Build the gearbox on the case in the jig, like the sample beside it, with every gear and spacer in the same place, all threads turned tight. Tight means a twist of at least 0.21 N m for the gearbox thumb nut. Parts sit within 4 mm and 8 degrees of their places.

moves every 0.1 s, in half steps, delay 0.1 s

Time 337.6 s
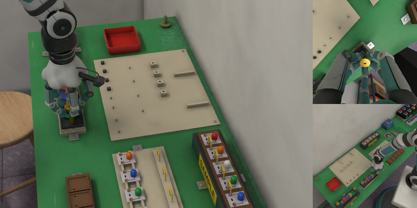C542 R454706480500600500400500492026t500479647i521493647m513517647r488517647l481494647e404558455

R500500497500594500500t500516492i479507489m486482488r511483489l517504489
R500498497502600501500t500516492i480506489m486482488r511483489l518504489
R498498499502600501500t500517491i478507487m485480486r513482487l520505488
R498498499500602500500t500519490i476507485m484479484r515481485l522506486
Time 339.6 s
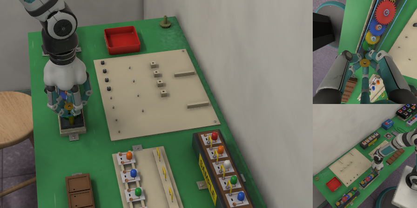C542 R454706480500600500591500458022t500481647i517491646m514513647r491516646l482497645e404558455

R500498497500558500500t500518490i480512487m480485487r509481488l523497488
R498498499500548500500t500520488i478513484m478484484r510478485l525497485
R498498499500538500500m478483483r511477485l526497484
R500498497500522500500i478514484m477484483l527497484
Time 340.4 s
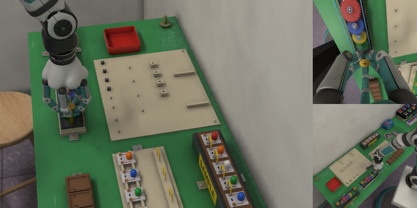C542 R454706480500600500557500418021t500481647i516492646m513513646r491516646l482496645e404558455

hold
R498498499500516500500
R498498499500540500500i479515484m477485483l528496483
R500498497500556500500
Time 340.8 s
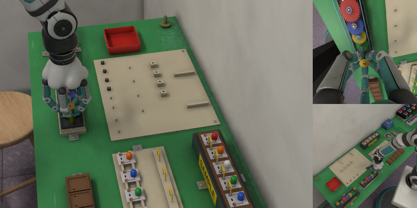C542 R454706480500600500554500416021t500481646i517493646m512513646r490515646l482495646e404558455

R500498497500560500500
R498498499500544500500r510477484l528495483
R498498499500522500500
R501498498i479516484m484481485r508476485l528494484
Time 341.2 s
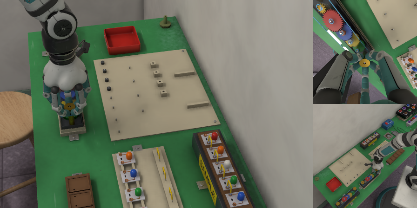C542 R454706480500600500519500402021t500481646i517492646m507517646r491516646l482495645e404558455

hold
Rt500519489i478515484m487480486r509478485l527496484
Rt500510495i489507494m493490494r504489494l513500494
Rt500499500i499500500m499500500r501500500l500501500
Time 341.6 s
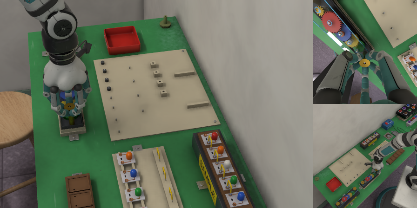C542 R454706480500600500517500402021t500481647i517492646m507517646r490515646l482495646e404558455

R500498500500504500500i501500500m500501500r500501500l500499500
Rr499500500l500498500
R500494497500504500500t500500499i501501499m500501499l500498499
R500488497t500499499i502501499m500501499r499500499l500498499
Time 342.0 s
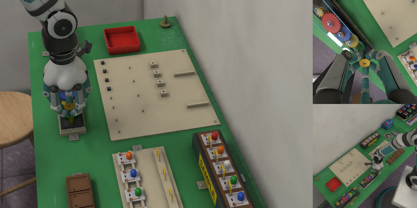C542 R454706480500600500516500401026t500479647i518491646m508519647r490518647l479495646e404558455

R497474500500498500500t500495499i505499499m503504499r496503499l496497499
R496458502500494500500t500490500i509499500m507506500r493507499l491496500
R488444511501480498500t500489501i511498501m510507501r492509501l489496501
R480438525500458500500t500489500i512498501m510508501r492510501l488496501
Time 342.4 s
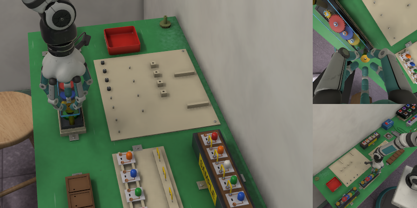C542 R453699481500600500519500402038t500472646i525491646m512523646r485522645l474492646e399556453

R471438536500440500500t500492500i510498501m508507501l491497501
R465444544500428500500m505505500l495498500
R463452545500426500500r498502500
R465458544499428502500
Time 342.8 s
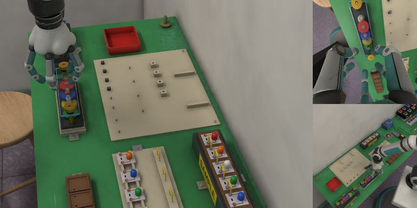C542 R446686489501600500561499421059t500462647i535488647m521530647r479530646l464488647e386554447

R470468537500436503500
R475478531502448501500
R481488523502460501500
R487496516502472501500
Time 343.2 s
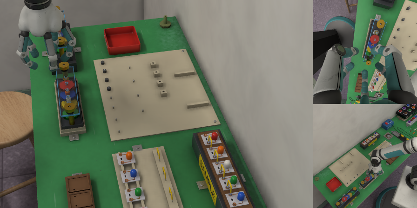C542 R440680498501600500589499455060t500462647i536488647m522531647r478531646l464488646e381554444

R494502508500484500500
R497506503500494500500
R500506500
hold
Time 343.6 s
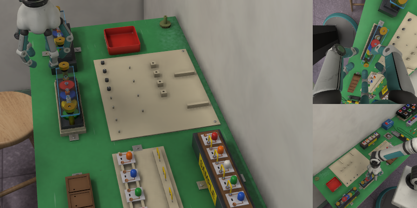C542 R439681500500600500594500465060t500462647i536488647m522531647r478531646l464488646e382554444

hold
hold
hold
hold
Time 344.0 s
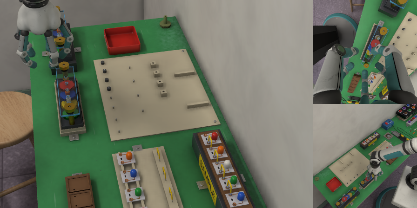C542 R439681500500600500594500465060t500462647i536488647m522531647r478531646l464488646e382554444

hold
hold
hold
hold
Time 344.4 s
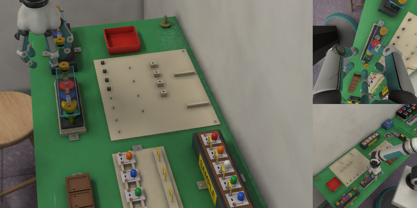C542 R439681500500600500594500465060t500462647i536488647m522531647r478531646l464488646e382554444

done
